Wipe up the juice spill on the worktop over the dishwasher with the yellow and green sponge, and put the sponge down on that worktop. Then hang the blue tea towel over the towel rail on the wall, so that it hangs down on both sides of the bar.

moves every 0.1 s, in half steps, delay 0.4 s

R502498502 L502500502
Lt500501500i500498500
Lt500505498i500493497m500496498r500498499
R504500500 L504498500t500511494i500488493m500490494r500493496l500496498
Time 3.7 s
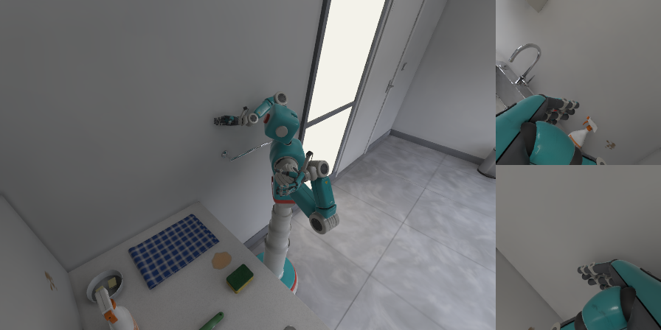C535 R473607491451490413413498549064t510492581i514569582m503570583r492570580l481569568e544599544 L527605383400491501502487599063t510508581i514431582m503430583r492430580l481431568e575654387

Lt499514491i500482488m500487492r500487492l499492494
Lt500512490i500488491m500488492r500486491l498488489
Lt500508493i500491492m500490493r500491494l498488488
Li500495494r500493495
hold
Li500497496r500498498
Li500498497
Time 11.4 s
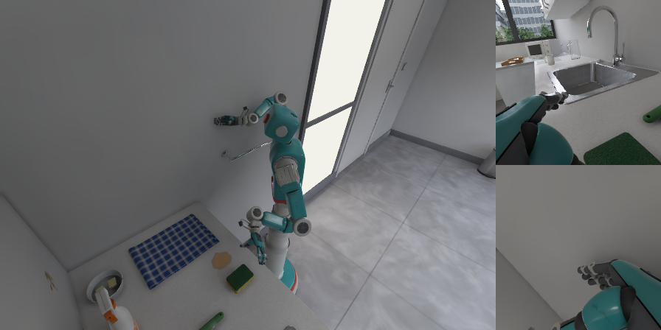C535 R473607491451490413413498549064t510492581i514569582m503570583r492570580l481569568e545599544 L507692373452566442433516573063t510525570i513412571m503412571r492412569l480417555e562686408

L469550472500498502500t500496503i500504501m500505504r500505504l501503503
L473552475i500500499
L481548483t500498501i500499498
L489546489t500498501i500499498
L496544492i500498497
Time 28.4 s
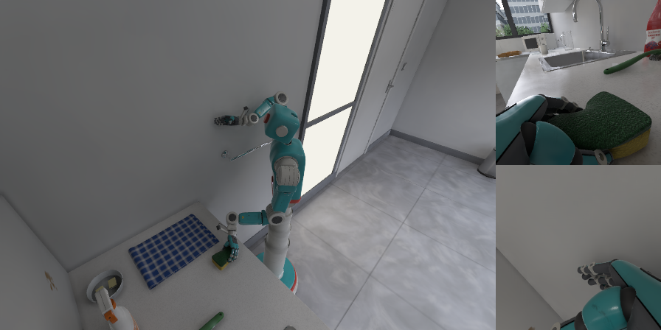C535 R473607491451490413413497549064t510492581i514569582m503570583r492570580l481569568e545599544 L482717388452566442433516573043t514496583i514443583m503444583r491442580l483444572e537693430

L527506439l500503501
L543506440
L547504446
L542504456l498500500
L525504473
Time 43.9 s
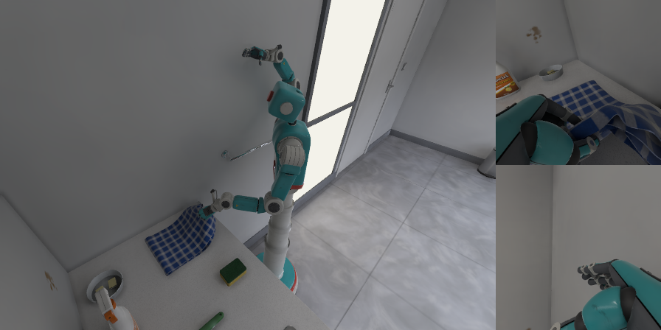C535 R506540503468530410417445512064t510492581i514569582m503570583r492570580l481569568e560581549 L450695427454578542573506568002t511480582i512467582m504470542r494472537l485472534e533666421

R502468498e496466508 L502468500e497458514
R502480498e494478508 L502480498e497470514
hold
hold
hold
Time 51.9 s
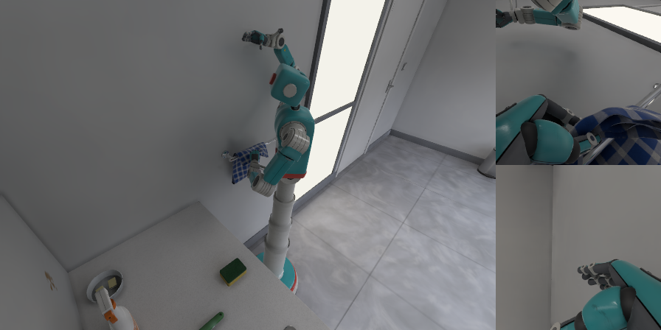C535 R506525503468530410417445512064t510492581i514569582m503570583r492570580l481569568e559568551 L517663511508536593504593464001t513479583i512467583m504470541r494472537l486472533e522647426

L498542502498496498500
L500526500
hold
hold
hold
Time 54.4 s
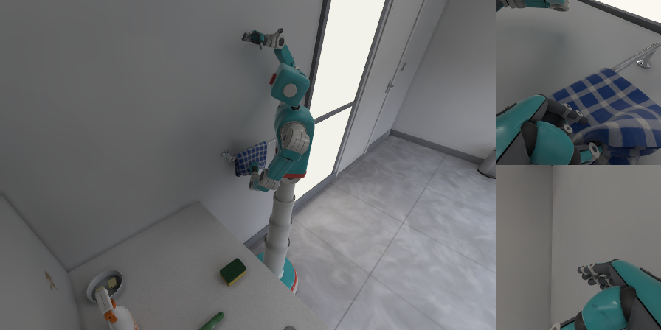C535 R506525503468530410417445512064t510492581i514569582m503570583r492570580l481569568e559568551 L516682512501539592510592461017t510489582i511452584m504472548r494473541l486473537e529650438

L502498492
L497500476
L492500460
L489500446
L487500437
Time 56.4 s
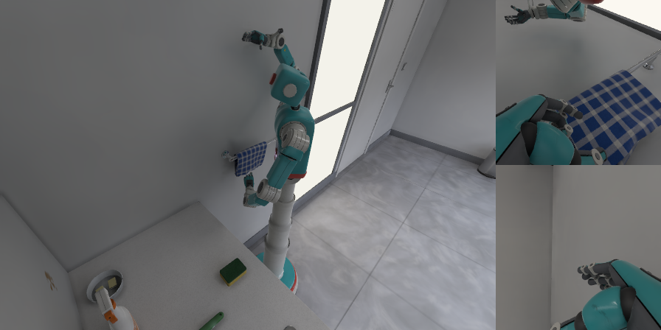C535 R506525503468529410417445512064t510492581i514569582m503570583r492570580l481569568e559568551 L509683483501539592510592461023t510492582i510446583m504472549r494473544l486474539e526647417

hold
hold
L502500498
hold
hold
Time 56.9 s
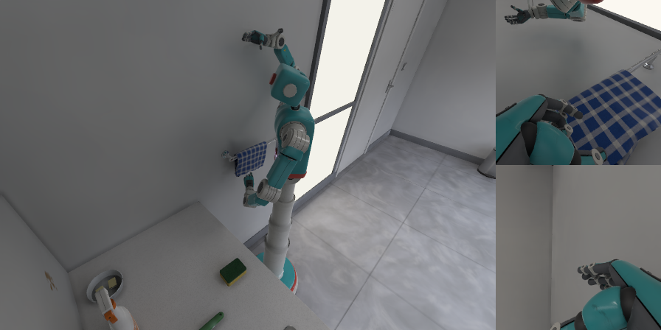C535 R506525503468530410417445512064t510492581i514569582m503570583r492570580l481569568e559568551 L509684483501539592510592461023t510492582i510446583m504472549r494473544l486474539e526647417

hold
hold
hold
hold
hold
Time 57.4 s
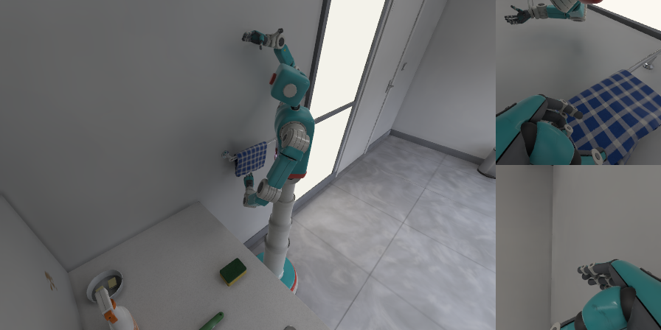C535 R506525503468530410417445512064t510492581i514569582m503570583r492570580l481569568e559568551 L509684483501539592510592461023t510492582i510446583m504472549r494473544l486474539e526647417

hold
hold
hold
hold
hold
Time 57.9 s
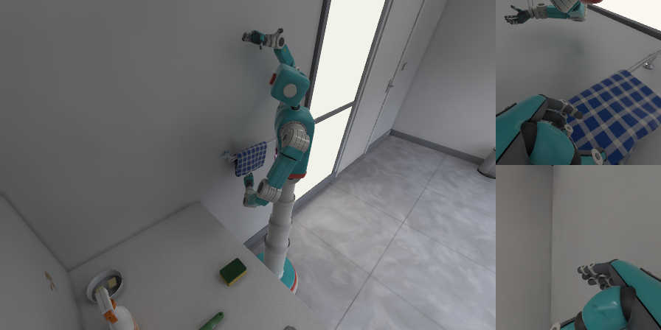C535 R506525503468530410417445512064t510492581i514569582m503570583r492570580l481569568e559568551 L509684483501539592510592461023t510492582i510446583m504472549r494473544l486474539e526647417

hold
hold
hold
hold
hold
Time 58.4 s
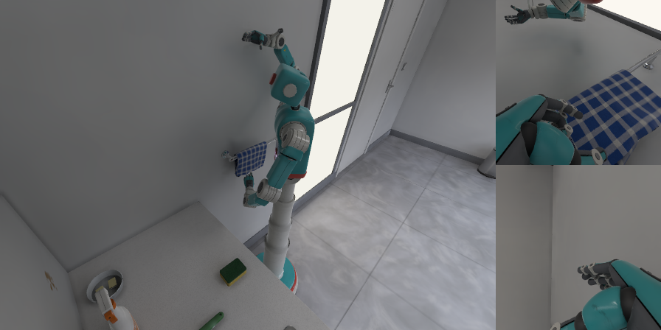C535 R506525503468530410417445512064t510492581i514569582m503570583r492570580l481569568e559568551 L509684483501539592510592461023t510492582i510446583m504472549r494473544l486474539e526647417

done
